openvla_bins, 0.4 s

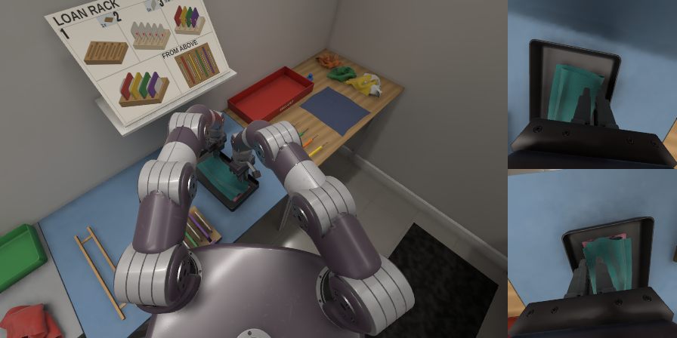R -48 35 933, -4 56 82, -68 59 -44, 16. L -175 -70 1004, -14 48 87, 68 -59 44, 12. Base. Head 5 57. Camera 1678, 0 -54 -84

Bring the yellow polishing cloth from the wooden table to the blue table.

129 123 113 133 131 126 104 127 131 117 132 132 125 99 128 128 128 128 128
